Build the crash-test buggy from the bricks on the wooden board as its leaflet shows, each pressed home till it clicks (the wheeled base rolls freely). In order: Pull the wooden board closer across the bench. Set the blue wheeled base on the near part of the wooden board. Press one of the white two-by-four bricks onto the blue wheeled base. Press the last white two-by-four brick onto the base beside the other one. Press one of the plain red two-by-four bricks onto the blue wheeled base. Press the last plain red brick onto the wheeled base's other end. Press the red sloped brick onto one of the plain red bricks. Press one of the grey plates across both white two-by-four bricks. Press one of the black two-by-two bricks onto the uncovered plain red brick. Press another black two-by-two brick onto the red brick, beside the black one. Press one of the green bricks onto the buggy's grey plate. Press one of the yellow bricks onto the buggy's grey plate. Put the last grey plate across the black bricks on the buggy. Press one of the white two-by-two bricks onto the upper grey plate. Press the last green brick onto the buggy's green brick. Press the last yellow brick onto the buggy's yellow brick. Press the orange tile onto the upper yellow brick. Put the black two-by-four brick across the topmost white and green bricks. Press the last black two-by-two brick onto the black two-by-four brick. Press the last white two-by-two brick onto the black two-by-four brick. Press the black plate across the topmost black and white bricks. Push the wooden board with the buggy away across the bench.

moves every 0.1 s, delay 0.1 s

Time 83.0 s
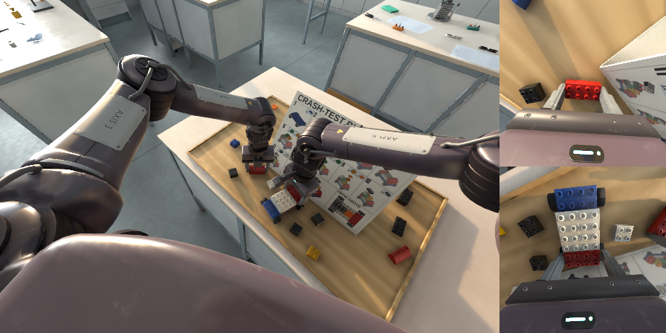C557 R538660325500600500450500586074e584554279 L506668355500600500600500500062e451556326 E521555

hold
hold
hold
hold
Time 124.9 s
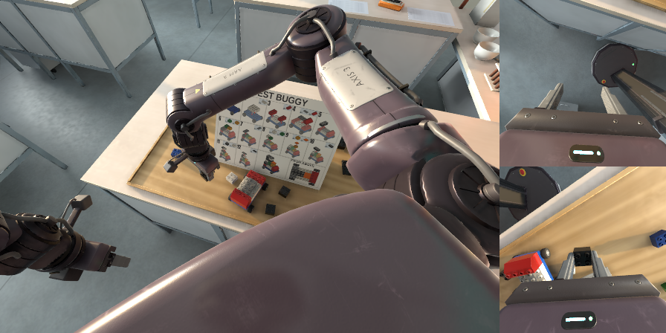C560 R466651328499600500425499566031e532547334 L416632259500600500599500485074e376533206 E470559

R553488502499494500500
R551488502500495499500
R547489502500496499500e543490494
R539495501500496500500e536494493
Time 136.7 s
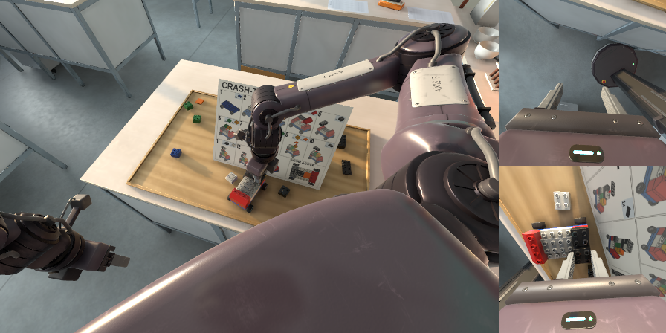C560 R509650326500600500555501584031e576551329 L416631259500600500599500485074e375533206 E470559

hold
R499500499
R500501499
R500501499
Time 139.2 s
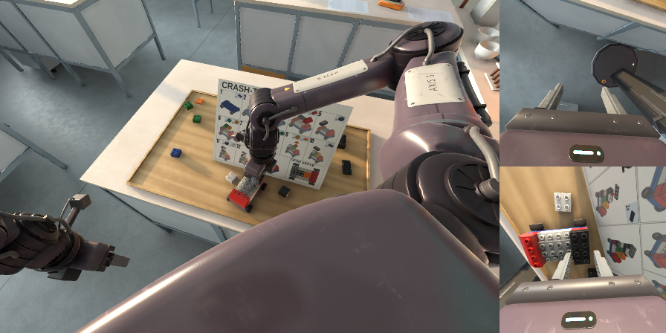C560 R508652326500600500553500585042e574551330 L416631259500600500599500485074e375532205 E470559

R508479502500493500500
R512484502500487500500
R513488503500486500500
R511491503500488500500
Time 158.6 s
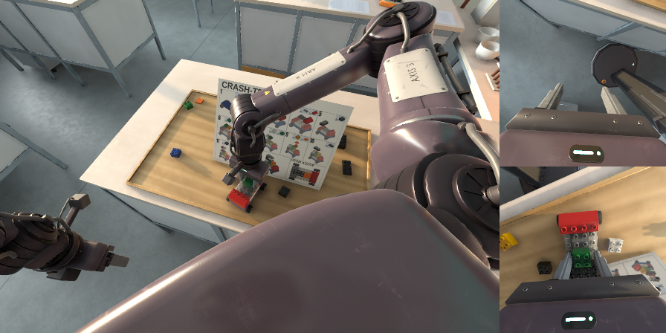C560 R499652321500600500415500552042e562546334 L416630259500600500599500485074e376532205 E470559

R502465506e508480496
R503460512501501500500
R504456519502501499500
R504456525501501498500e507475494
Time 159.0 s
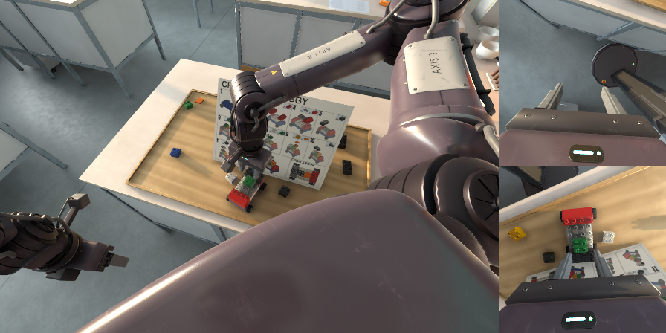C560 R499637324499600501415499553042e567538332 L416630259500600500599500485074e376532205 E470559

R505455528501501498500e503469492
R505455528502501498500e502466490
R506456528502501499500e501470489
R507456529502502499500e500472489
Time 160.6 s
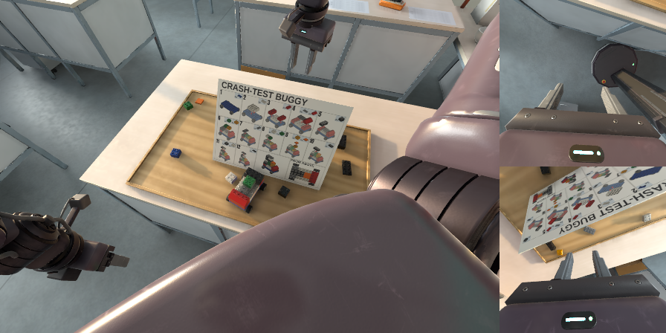C560 R538587380508599511420500559037e580512316 L416631259500600500599500485074e375532205 E470559

R544520521503501498500
R542525517503502498500
R540531513503502498500
R538535510503501498500e515529502
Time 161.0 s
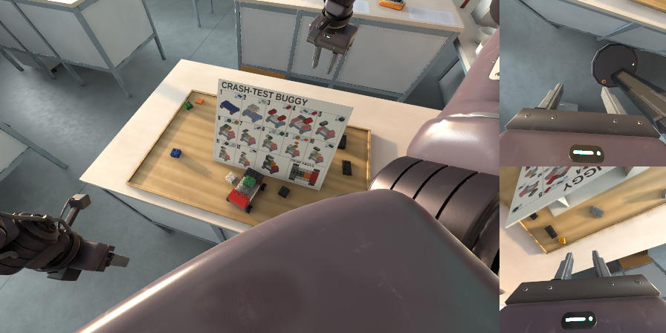C560 R557596390511598514421500561037e586520316 L416631259500600500599500485074e375532205 E470559

R535538507503501498500e516534501
R533540503502502498500e515535499
R530542500502502498500e513531497
R528544499502501499500e511528496
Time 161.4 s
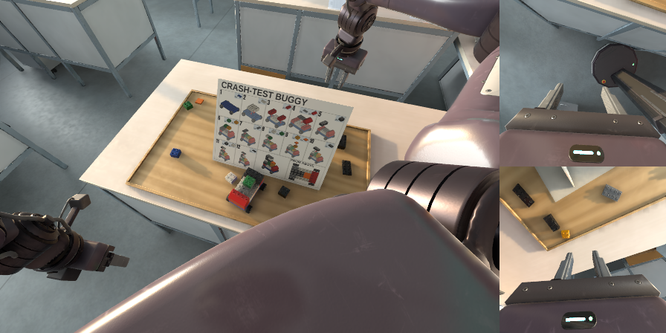C560 R573613394514598517422500563037e593534316 L416630259500600500599500485074e375532205 E470559

R525544497502501499500e509525496
R524545495502501499500e507520496
R523545494503501499500e506517497
R522544494503501498500e503513498
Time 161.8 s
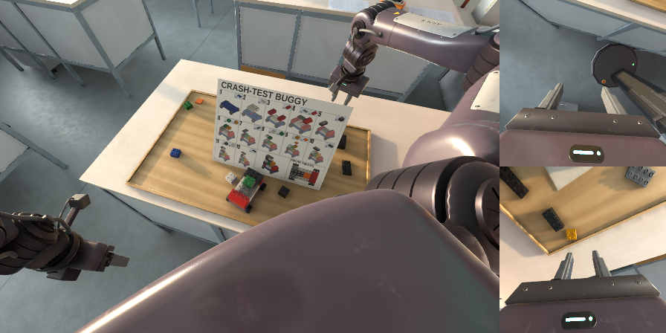C560 R585633394516597519423500564037e598545314 L416630259500600500599500485074e375532205 E470559

R520538495e499510502
R515531496501501499500e497509503 Le500501503
R510522496e497508501
R507514496501500500500
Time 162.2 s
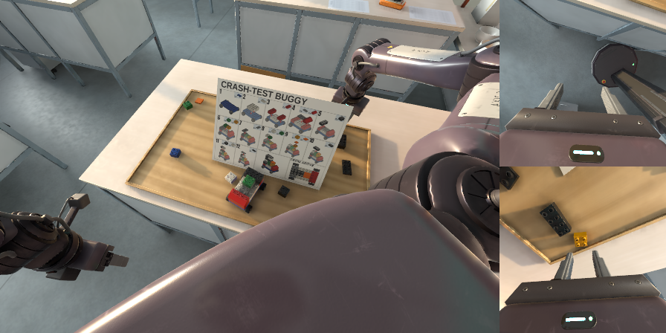C560 R594650392519596521424500565037e598550313 L416630259500600500599500485074e375533205 E470559

R503506498
hold
hold
hold
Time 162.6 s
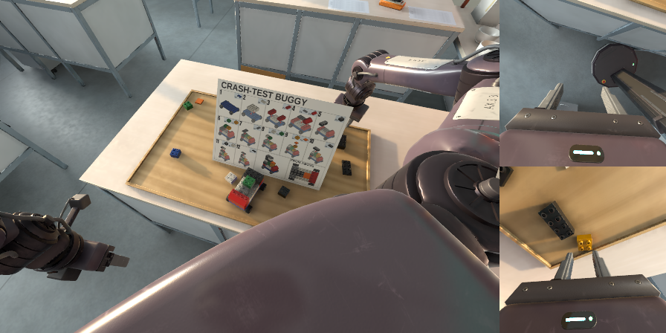C560 R596655392519596522424500565037e599551313 L416631259500600500599500485074e375533205 E470559

hold
hold
R498498498
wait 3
R500499498499500501500
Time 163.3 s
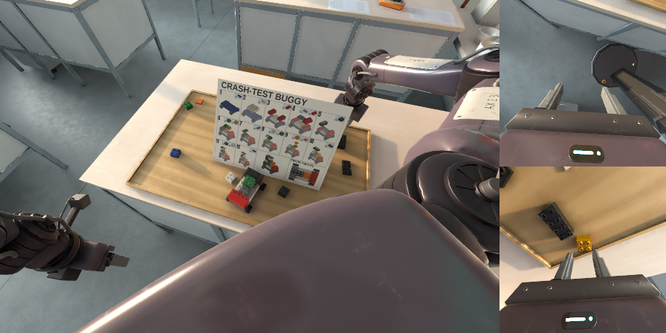C560 R595655392519596522424500565037e599551313 L416631259500600500599500485074e375533205 E470559

R499500498497500503500
R499501498493500506500
R498502498491500508500
R497502499490500508500
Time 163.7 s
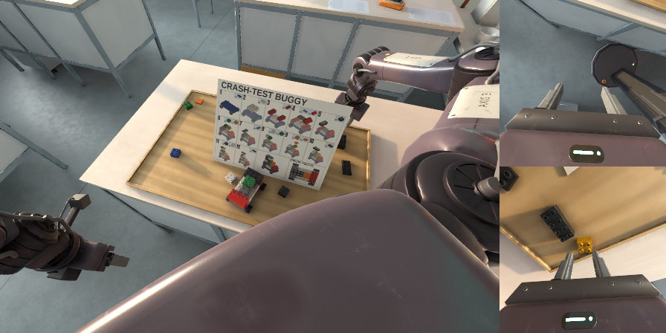C560 R595656391512598515424500565037e597552315 L416631259500600500599500485074e375533205 E470559

R498503498490500508500
R499504499492500507500
R499506499494500505500
R498511499
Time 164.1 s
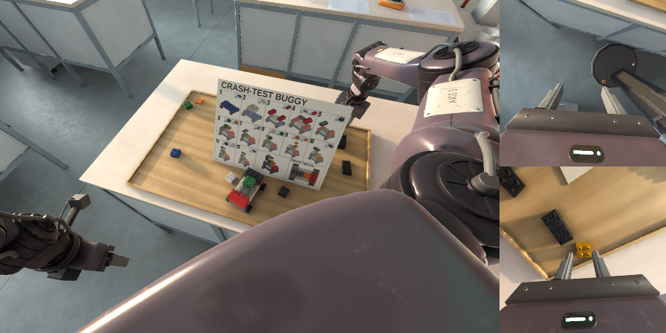C560 R595658391501600501424500566037e588554322 L416631259500600500599500485074e375533205 E470559

R499515498500500501500
R500514498
R500511498500500500482
R499506499
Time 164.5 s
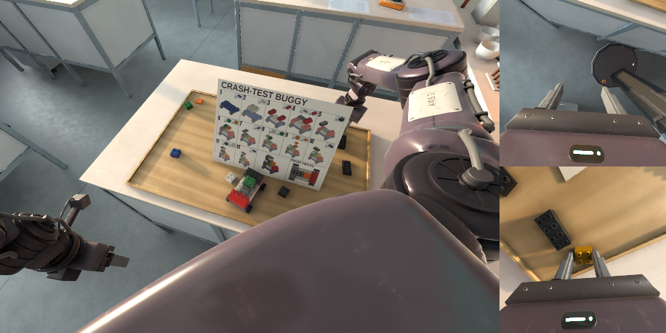C560 R594664392499600500424500565037e583559325 L416631259500600500599500485074e375533205 E470559

R500502498
hold
hold
hold
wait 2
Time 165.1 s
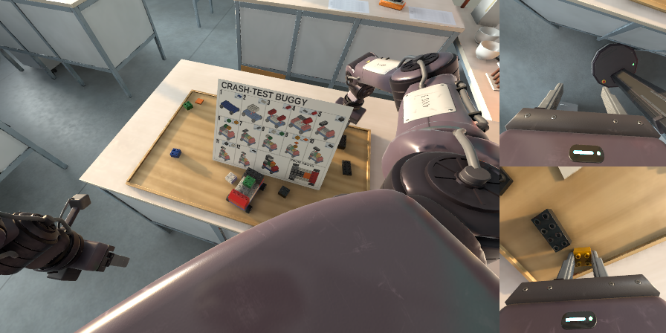C560 R594666392499600499424500566031e581561325 L416631259500600500599500485074e375533205 E470559

R499490498
R499480498
R500473498
R500473497
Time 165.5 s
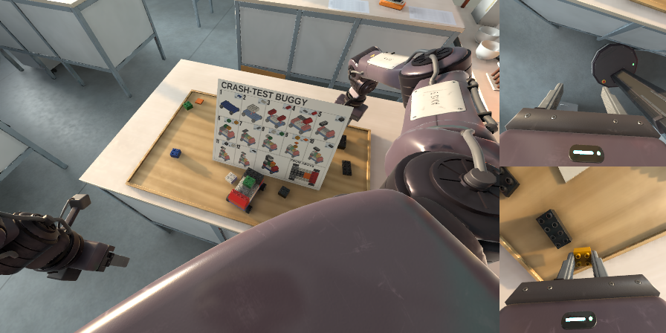C560 R594660392499600500424500566031e583558324 L416631259500600500599500485074e375533205 E470559

R500478497
R500485498
R499493499
hold
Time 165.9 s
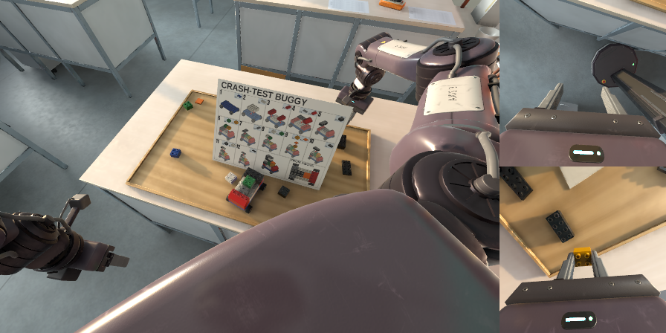C560 R595652392499600500424500565031e587553323 L416631259500600500599500485074e375533205 E470559

hold
hold
B501501500
B506508500
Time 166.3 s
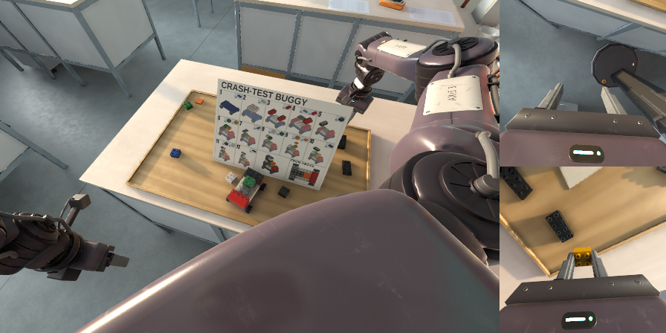C560 R595652392499600499424500565031e586553323 L416631259500600500599500485074e375533205 E470559

B514520499
B522532499
B527538499
B528538500
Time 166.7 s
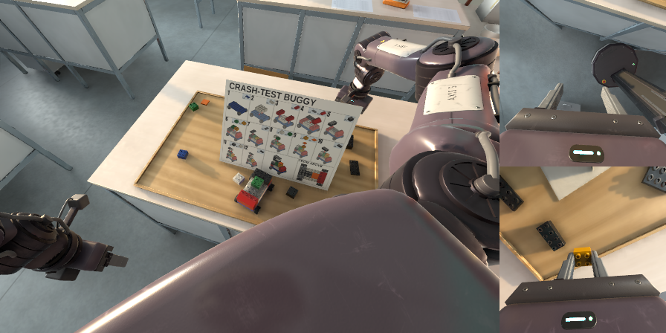C560 R592653392499600499424500565031e586553323 L414630259499600500599501485074e375533204 E470559

B523531500
B513519499
hold
hold
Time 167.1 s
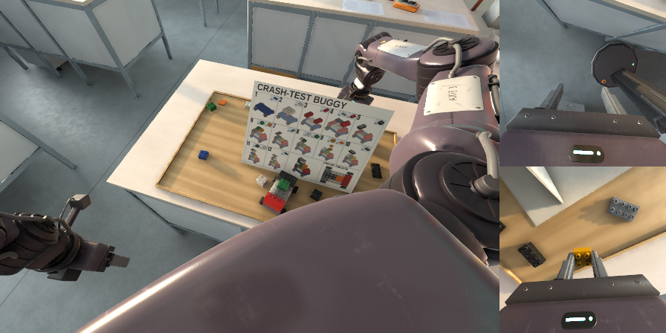C560 R597652391501600499424501565031e591553322 L418631259501600500599499485074e380533204 E470559

hold
hold
hold
hold
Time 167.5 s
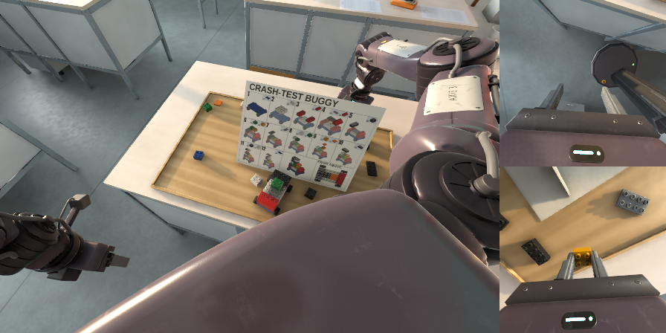C560 R594653392499600499425499566031e585553323 L415630259499600500599501485074e373533205 E470559

hold
hold
hold
hold
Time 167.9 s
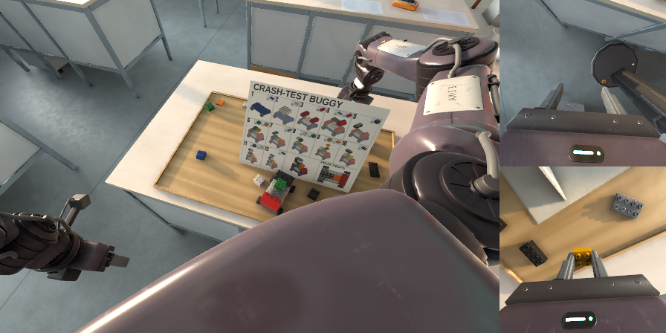C560 R595652392500600499424500565031e587553323 L416631259500600500599500485074e376533205 E470559

R492490501
R483480504
R476470506500499500500
R472464507
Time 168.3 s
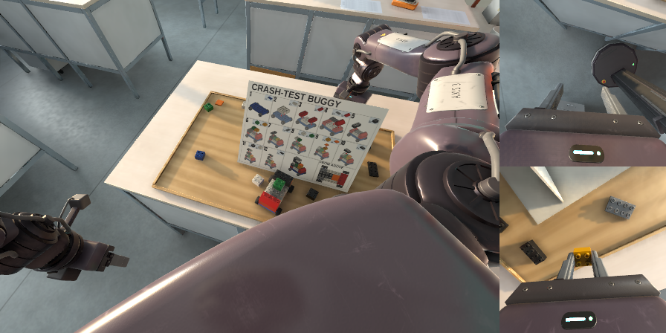C560 R590647393499600499424500565031e586552323 L416631259500600500599500485074e375533205 E470559

R470460508500499500500
R469459509
R468459509500499500500
R467458509
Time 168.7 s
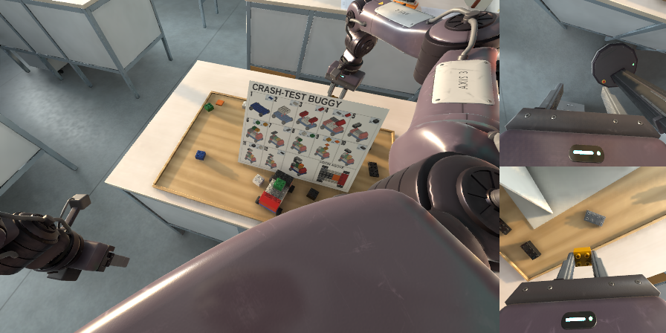C560 R577630398499600500423499564031e583546325 L416631259500600500599500485074e375533205 E470559

R466458507499499499500e472479510
R466459505e468473509
R465459504500499500500e469471506
R464460501e470473504
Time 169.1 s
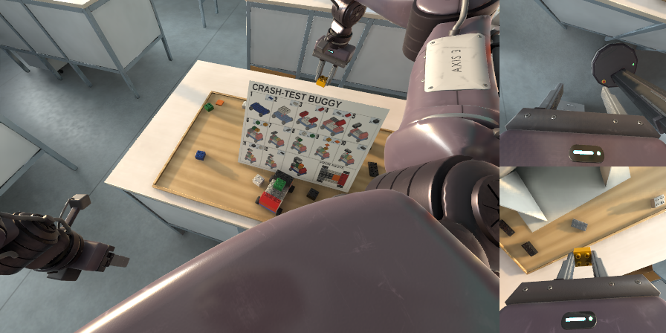C560 R562612402500600499422500563031e573536329 L416631259500600500599500485074e375533205 E470559

R462463496500498500500e472474501
R461465493e473475499
R459468488500499500500e478477497
R458471483500499500500e483478495
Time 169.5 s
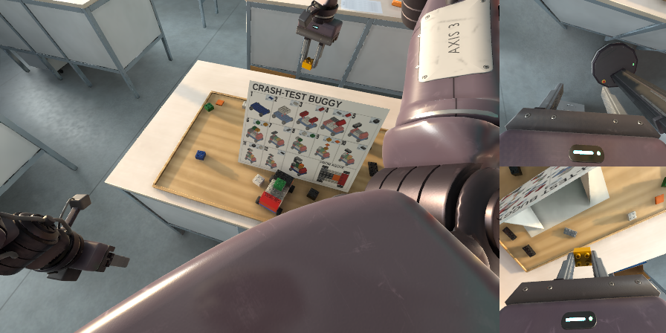C560 R545596401500600500421500561031e563523329 L416631259500600500599500485074e375533205 E470559

R458477477500498500500e490480493
R459482471e495483493
R461489466e501488494
R463494462500499500500e504493496
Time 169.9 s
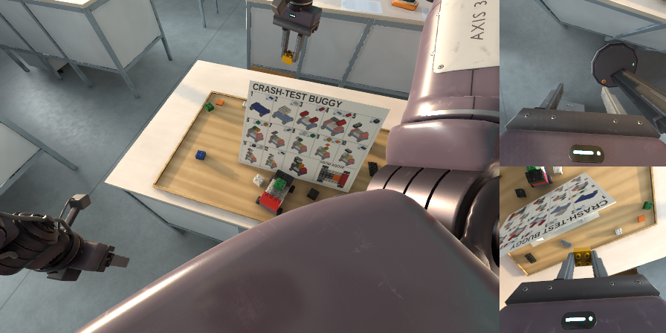C560 R527587391500600500420500560031e561514325 L416631259500600500599500485074e376533205 E470559

R466499460500498501500e505492494
R469505457499498501500e505492494
R474510454e507498497
R479515454500499500500e510503499
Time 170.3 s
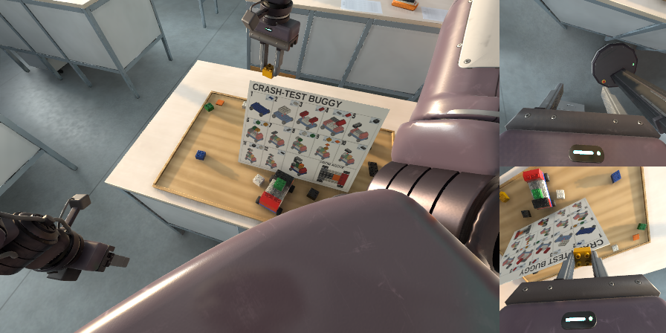C560 R512588373500600500419500558031e565510322 L416631259500600500599500485074e375533205 E470559

R486520454
R492524454499499501500
R498528455499498501500
R503531457
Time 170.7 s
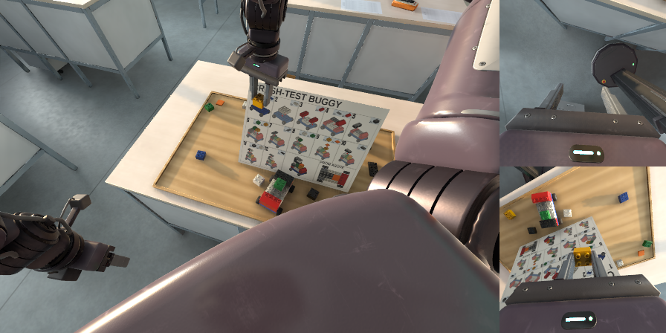C560 R507598354500600500418500557031e572513321 L416631259500600500599500485074e376533205 E470559

R508534459
R512535461500499500500
R514535463500498500500
R515535464
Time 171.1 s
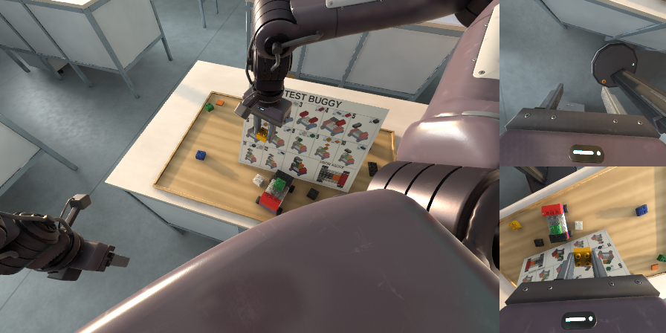C560 R510613336500600500417500555031e579520322 L416631259500600500599500485074e375533205 E470559

R516536464
R516536465500499500500e512525502
R515534466e510530503
R513531469500499500500e510530502
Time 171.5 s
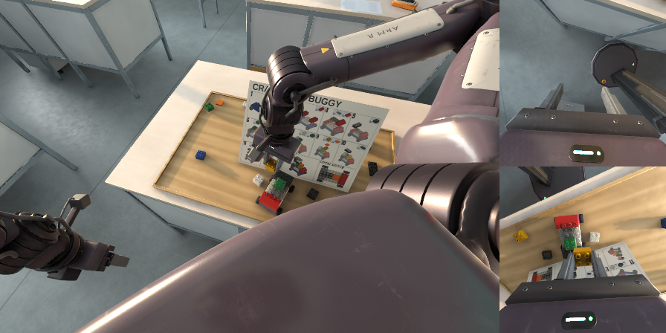C560 R517629321500600500416500554031e584530322 L416631259500600500599500485074e375533205 E470559

R510527477e505525502
R507523484500499500500e503519502
R504517491e499514502
R502512496e498509502
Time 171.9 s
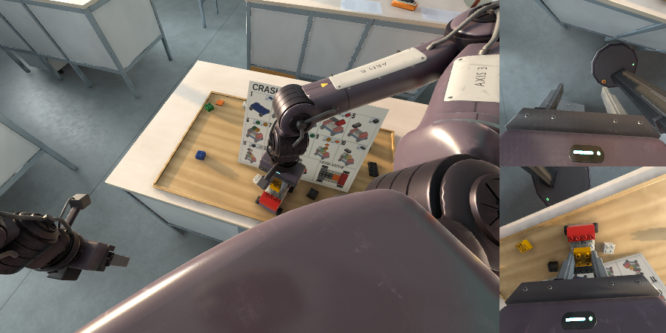C560 R520641312500600500415500553031e587541323 L416631260500600500599500485074e375533205 E470559

R501506498e499505501
hold
R500499499
hold
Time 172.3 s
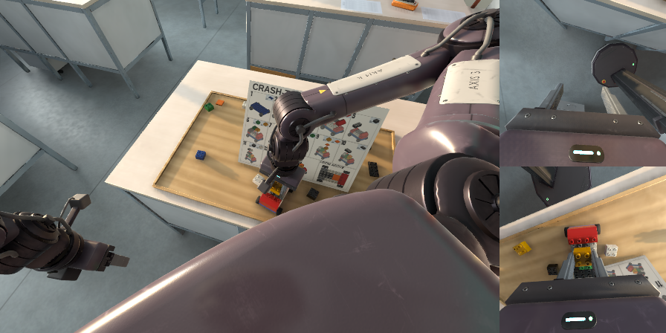C560 R521643312500600500415500553031e587544323 L416631259500600500599500485074e375533205 E470559

hold
hold
R501500500
hold
R500500500
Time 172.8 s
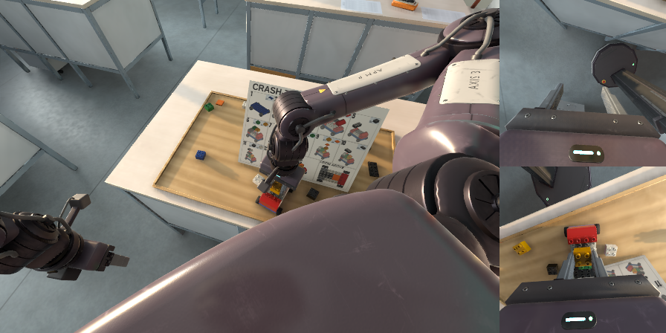C560 R521643312500600500415500553031e587544323 L416631260500600500599500485074e375533205 E470559

hold
hold
hold
R499504498500499500500
R498508497
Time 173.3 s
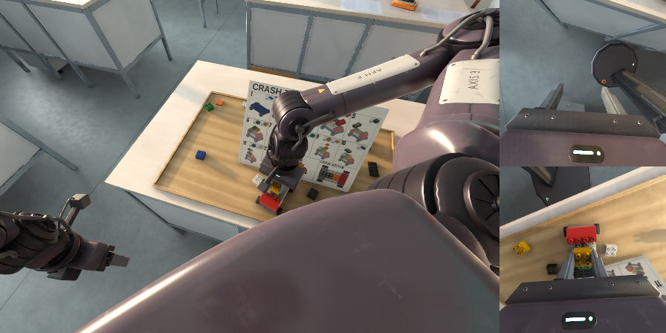C560 R520643312500600500415500553031e587544323 L416631260500600500599500485074e375533205 E470559

R499507497
R500505498
Re502506499
R501501499e504507498
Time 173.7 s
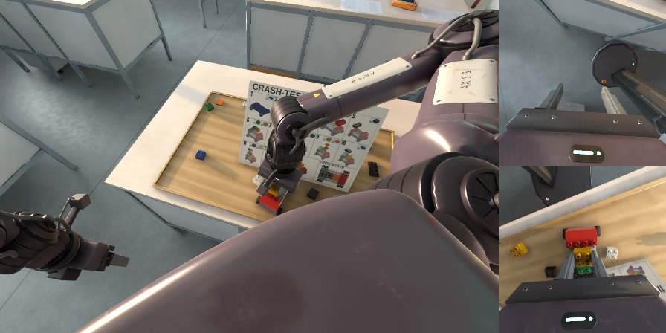C560 R520646311500600500415500552031e585545324 L416631260500600500599500485074e375533205 E470559

R501500499
hold
hold
hold
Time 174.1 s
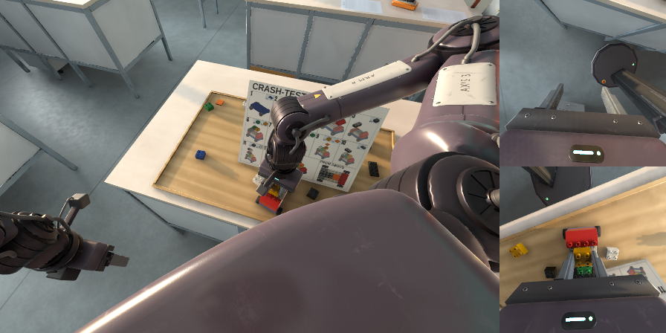C560 R520646312500600500415500552031e586546324 L416630260500600500599500485074e375533205 E470559

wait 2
R501500500
R501501500
R501501500
R501501500
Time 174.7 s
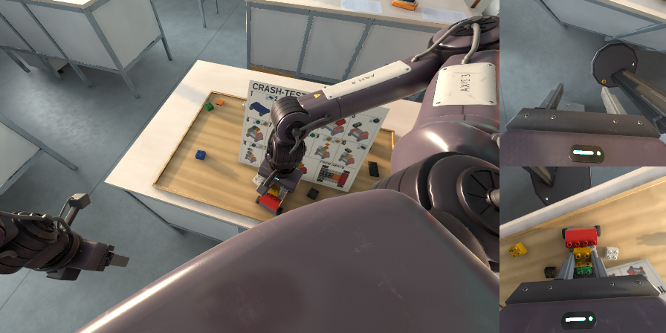C560 R520647312500600500415500552031e586546324 L416630260500600500599500485074e375533205 E470559

R501502500
R501504500
R501506499
R501507498
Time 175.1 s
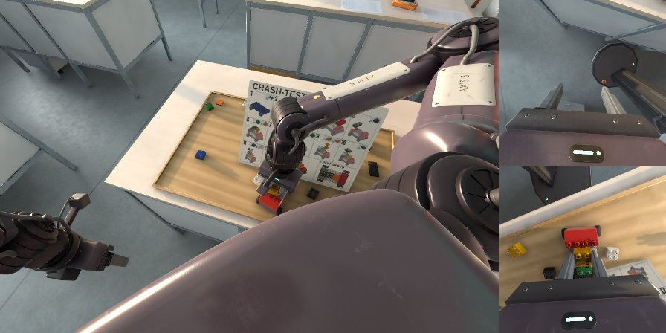C560 R520648312500600500415500552031e586547324 L416630260500600500599500485074e375533205 E470559

R500508498
R500508499
R500508500
R501508500
